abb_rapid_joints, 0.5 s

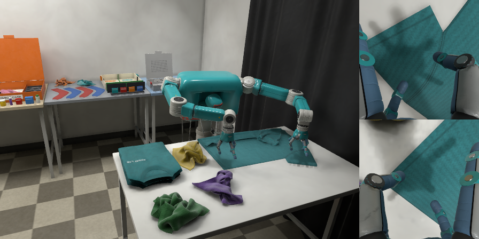R joints 84 20 -75 75 85 -86 -31, 481 -8 870, 0 0 -100, -21 98 0, 60, tips 0 -37 123, 90 0 114, 0 37 123, -96 0 109. L joints 53 70 -50 86 83 -88 114, 492 438 865, 0 0 -100, -3 -100 0, 60, tips 0 37 123, 95 0 110, 0 -36 123, -96 0 109. Torso joints 412. Base. Camera 1736 -520 1615, -91 17 -39, 17 98 3
T_ROB_R: MoveAbsJ [84.5,19.8,-75.1,74.5,84.7,-85.5,-31.5], vmax, fine, tool0;
T_ROB_R: g_MoveTo 60.3;
T_ROB_R: Set_thumb [0.0,-36.9,123.3];
T_ROB_R: Set_index [90.0,0.0,113.8];
T_ROB_R: Set_middle [0.0,36.8,123.3];
T_ROB_R: Set_ring [-95.8,0.0,109.0];
T_ROB_L: MoveAbsJ [52.8,69.6,-49.8,86.1,82.6,-87.8,113.5], vmax, fine, tool0;
T_ROB_L: g_MoveTo 59.7;
T_ROB_L: Set_thumb [0.0,36.7,122.7];
T_ROB_L: Set_index [94.5,0.0,110.1];
T_ROB_L: Set_middle [0.0,-36.5,123.2];
T_ROB_L: Set_ring [-96.0,0.0,108.7];
Set_torso [411.9];
Set_base [0.0,0.0,0.0];

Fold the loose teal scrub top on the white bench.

T_ROB_R: MoveAbsJ [84.0,12.8,-75.9,57.3,82.2,-81.8,-41.2], vmax, fine, tool0;
T_ROB_R: g_MoveTo 60.6;
T_ROB_R: Set_thumb [0.0,-37.5,123.4];
T_ROB_R: Set_index [94.0,0.0,110.3];
T_ROB_R: Set_ring [-95.9,0.0,108.8];
T_ROB_L: MoveAbsJ [58.1,59.5,-51.3,62.1,77.9,-85.6,111.6], vmax, fine, tool0;
T_ROB_L: g_MoveTo 60.3;
T_ROB_L: Set_thumb [0.0,37.3,122.5];
T_ROB_L: Set_index [96.6,0.0,108.1];
T_ROB_L: Set_middle [0.0,-37.4,123.3];
T_ROB_L: Set_ring [-95.7,0.0,109.6];
Set_base [0.1,0.0,0.0];
